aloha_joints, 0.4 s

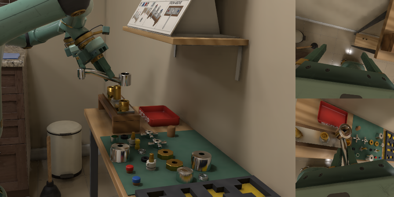R joints 130 23 -107 119 -138 111 31, 507 -110 171, 52 -26 -81, 32 -83 47, 18. L joints 73 68 -48 129 113 -118 -87, 473 309 119, 34 0 -94, 0 -100 0, 110. Torso joints 227. Base. Camera 298 -1183 385, 30 92 -25, 95 -30 4
[1.268, 1.194, -0.837, 2.258, 1.971, -2.052, -1.519, 1.00, 2.277, 0.394, -1.863, 2.080, -2.401, 1.937, 0.549, 0.17, 0.227, 0.000, 0.000, 0.000]

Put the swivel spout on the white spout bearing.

[1.267, 1.194, -0.836, 2.258, 1.970, -2.049, -1.521, 1.00, 2.258, 0.327, -1.854, 2.070, -2.393, 1.992, 0.631, 0.00, 0.228, 0.000, 0.000, 0.000]
